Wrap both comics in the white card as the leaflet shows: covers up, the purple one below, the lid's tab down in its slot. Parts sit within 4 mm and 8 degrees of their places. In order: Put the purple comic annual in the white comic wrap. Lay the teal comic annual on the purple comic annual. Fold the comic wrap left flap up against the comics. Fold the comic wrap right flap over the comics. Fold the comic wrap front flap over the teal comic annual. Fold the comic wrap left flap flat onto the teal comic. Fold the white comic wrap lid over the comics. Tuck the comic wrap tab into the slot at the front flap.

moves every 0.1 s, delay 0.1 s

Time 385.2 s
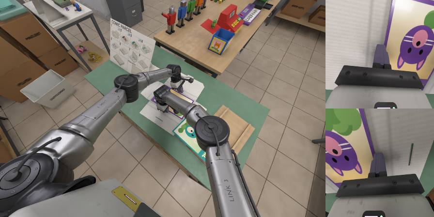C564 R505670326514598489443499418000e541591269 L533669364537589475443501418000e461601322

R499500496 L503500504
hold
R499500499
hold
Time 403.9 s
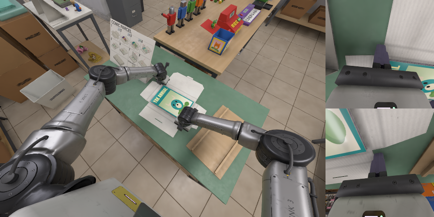C564 R528671295501600497580498441000e585585255 L500670385513595528581506441000e432594328

R468500472500503500500 L479501474500503502500
R467500471500503500500 L476501472500502501500
R468500472500503501500e487504507 L477501473500502501500
R470500476500503501500 L479502476500503502500
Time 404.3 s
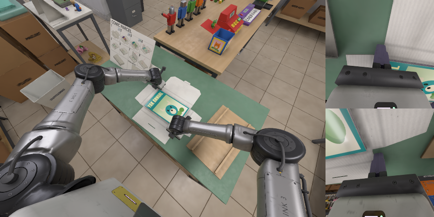C564 R514671283500600498578498437000e581587257 L491669374513595529578508438000e419591328

R474501480500502500500 L481502481
R479501485499502500500 L485502487500502501500
R484501490 L489502492
R491500495500501500500 L494502496499501501500
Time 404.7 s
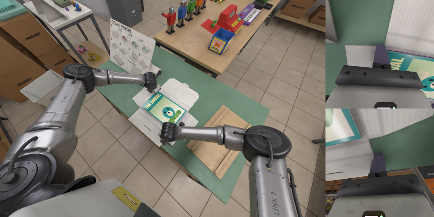C564 R505671277500600497576498435000e576589259 L485669368512595529576510436000e411590326

R496500498
hold
hold
R497500496 L497502497
R494500493 L494502494
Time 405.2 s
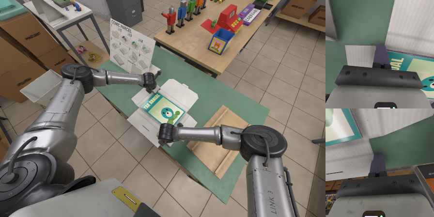C564 R504671277501600498575498434000e575589260 L484670367512595528576510435000e410590326

R491501491 L492502491
R492500491 L492502491
R493500492 L492503491
R493500492 L492503491e494497499
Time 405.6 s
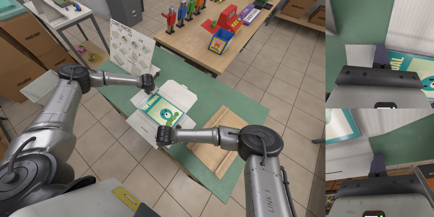C564 R501671273501600498575498434000e574591260 L482669364512595529576510436000e407590325

R495500495
hold
hold
R501494499 L499497499
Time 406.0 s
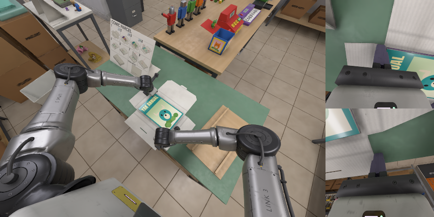C564 R500671272501600498575498434000e573591260 L480670362512595529576510435000e406589325

R505488499500500501540 L498491498500500500540
R516488506500500501540e513485497 L492488499498500501540
R528492514501500500540 L486489499494500502540
R537493520502500501540 L476491497490500502540
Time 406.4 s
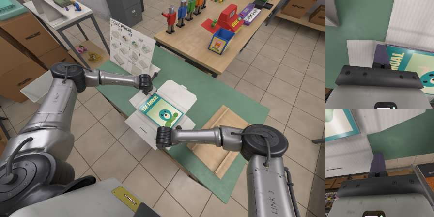C564 R504667273500600498576499434000e579586259 L478666362511596526576509435001e403586325

R541492522502499501540 L469492495488500503540
R542491523501499501540 L467494494487499504540
R542491523501500501540 L471495495487499504540
R540495521502500501540e521489486 L474499496489500503535
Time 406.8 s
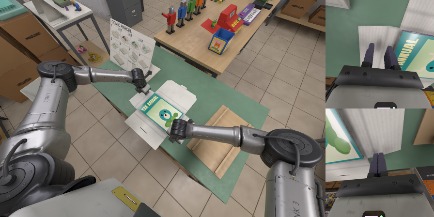C564 R522664283498600500576501435010e591581252 L465663359506599509576501435037e395583322

R534501518502500501540 L477504496492500502500
R524508513501500500540 L483509496495500502500
R514511508500500500536 L490510498497500501500
R507508504 L496507500
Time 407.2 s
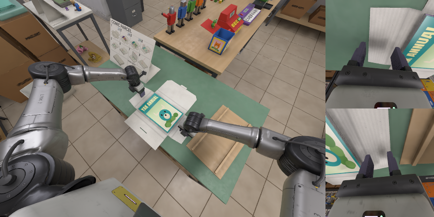C564 R535665290497600502576503435046e595580248 L457665358503600498576497435068e392583321

R503503501 L499502500
hold
hold
hold
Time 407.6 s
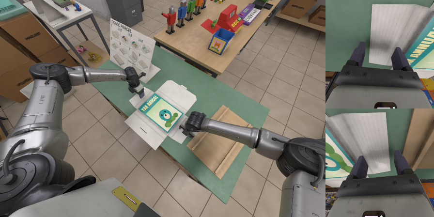C564 R536666290497600502576503435068e596580248 L456666358503600498576496435068e392584320

R500500499 L502500500 B500500501
R502500498 L505500500 B501501503
R505500496501501500500 L508500499500501500500 B501502505
R507500496501502500500 L510500500 B500503507
R508500493500502500500 L512500498500502500500 B500504509
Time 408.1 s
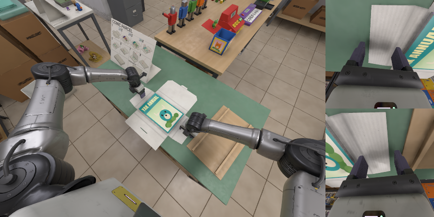C564 R537666289497600503576504435068e597580247 L458666358503600498575496434068e393584321

R510500491499502500500 L514500498500503500500 B501505511
R512500492500502500500 L518499499500503500500 B501506513
R514500491500503500500 L521500499500502500500 B501507515
R514500487500503500500 L522501496500503500500e518500507 B502507516
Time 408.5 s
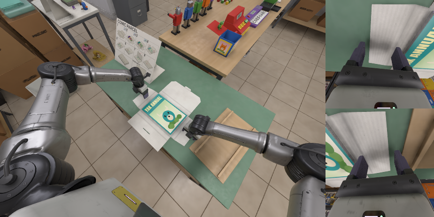C564 R542666286497600503573504432068e601580243 L465666357503600498573496432068e398585323

R516500486500504500500 L524500495500504500500 B502507518
R517500487500504500500 L527499495500504500500 B502508519
R517501484500504500500e513495485 L527500493500504500500 B502509521
R517500483500504500500 L528500494500504500500 B502509522
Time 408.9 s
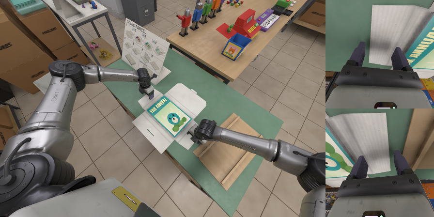C564 R549666280497600503569504428068e607579237 L476666355503600497569496428068e406586326

R518500482500504500500 L530500493500504500500 B503510522
R519500481500504500500 L531500491500504500500 B503510523
R519500481500504500500 L531500491500505500500 B503510524
R517500479499505500500 L530500490500505500500 B503510524
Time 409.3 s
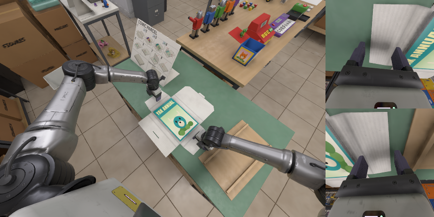C564 R557666272498600503565504424068e613578228 L489666352503600497565496424068e416588328

R517500478500505500500e512496479 L531500489500505500500 B504510524
R517500478500505500500 L531500488500504500500 B504510524
R517500479500505500500 L531500489500504500500 B504510524
R515500477499504500500 L529500487500505500500 B504510524
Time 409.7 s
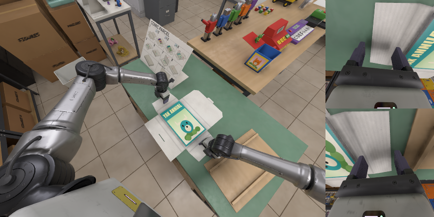C564 R564666263498600503559504419068e619576218 L502666347502600497559496419068e428590329

R515500478500504500500 L528500487500505500500 B504510524
R514500479500504500500 L527500487500504500500 B504509523
R513501479500504500500 L526500488500504500500e524500499 B504508522
R512500480500504500500 L524500487500504500500e522499499 B504508520
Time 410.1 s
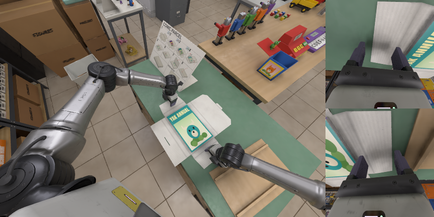C564 R570666253498600503554504416068e624576207 L514666342502600497554496416068e438591329

R511500480500504500500e506496479 L522500488500504500500 B504508519
R509500482500504500500 L520500489500503500500 B504507518
R508500484500503500500 L519500489500503500500 B503506517
R508500485499503500500 L518500489500503500500 B503506515
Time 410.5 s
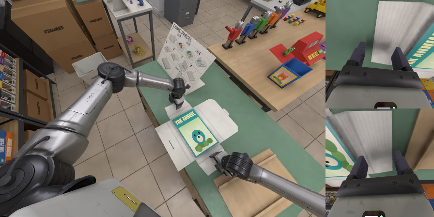C564 R575667245498600504549504413068e626576198 L523667337502600497549496413068e447591328

R506500486 L514500490500503500500 B503505513
R506500489500502500500 L512500493 B503504511
R505500491 L510500494500501499500 B502503509
R504500492500502500500 L509500494500502499500 B502503507
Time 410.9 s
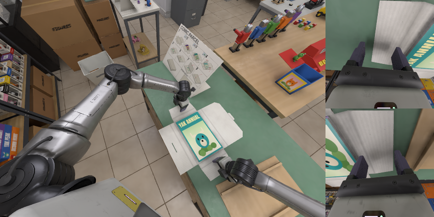C564 R578667240498600503546504411068e627576191 L529667333502600497546496411068e452592327

R502500494 L505500496 B501502506
R501500497 L503500499
L501500499
hold
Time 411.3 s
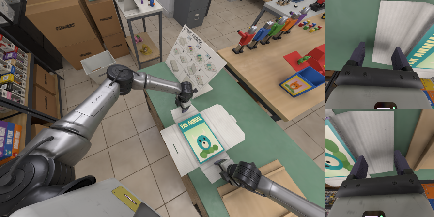C564 R578667238498600503545504411068e628576188 L531667332502600497545496411068e454592326

hold
hold
R500500500
hold
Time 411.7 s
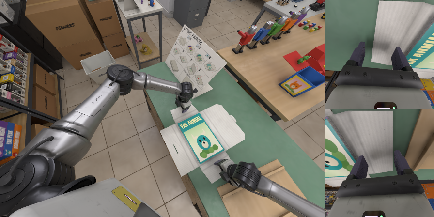C564 R578667238498600503545504411068e628576188 L531667331502600497545496411068e454592327

hold
hold
R500505497500498500500 L502505497500503501500
R500510495499497501500e500509494 L504510495500505502500
R500512495499497501500e499512495 L505512493500505501500
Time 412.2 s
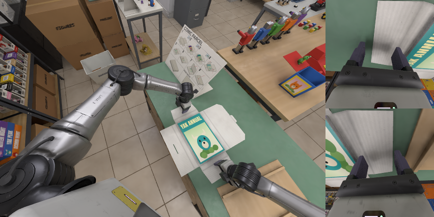C564 R578669237497600503547504412068e628577187 L532669330501600497541497409068e456593326

R500510498e499511497 L504511494500503501500
R499507502e499509499 L502507496
R498503504e499508499 L503503496500500500500
R498501505e498507502 L503501495
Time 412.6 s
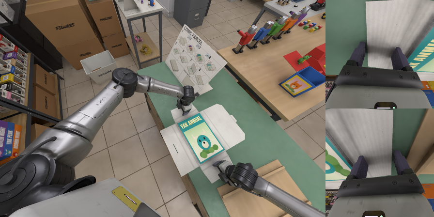C564 R578672237497600502548503412069e627581186 L534672328500600497539497408068e458595325

R497501505502500499500e499507500 L502501495499500498500
R498498504505500498500e500505494 L502498496499500495500
R498496503509500496500 L501496497498500491500
R498495503512500494500 L501495497497500487500
